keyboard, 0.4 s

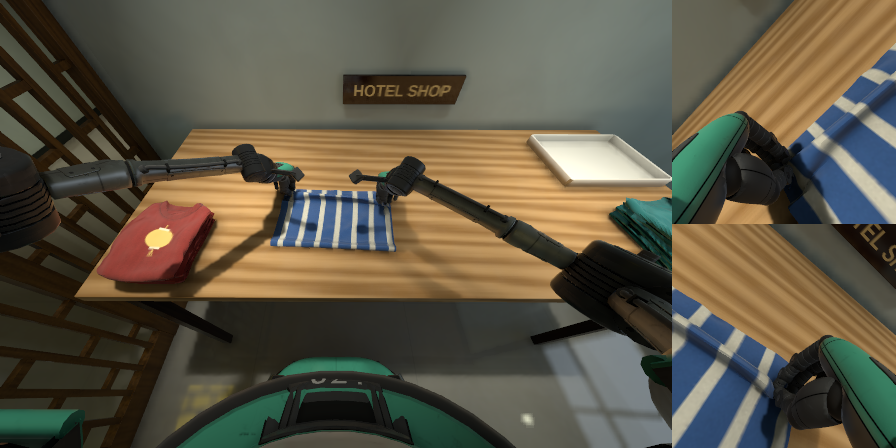R 135 503 460, -1 100 1, 8 -1 100, 0, tips 17 49 120, 21 60 126, 4 55 124, -12 52 122, -27 54 110. L -145 502 496, 1 100 2, -25 2 -97, 0, tips 15 -48 121, 19 -59 127, 4 -53 125, -13 -49 122, -27 -51 109. Base. Head 0 48. Camera 1323, 0 80 60, 100 0 0

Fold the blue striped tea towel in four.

R> w6 z20 thumb -2 -35 10 index 1 20 6 middle -1 16 3 ring -1 11 0 little 1 11 0 L> r1 w5 z15 thumb -2 33 10 index 1 -21 5 middle 0 -15 2 ring 0 -11 0 little 1 -8 0
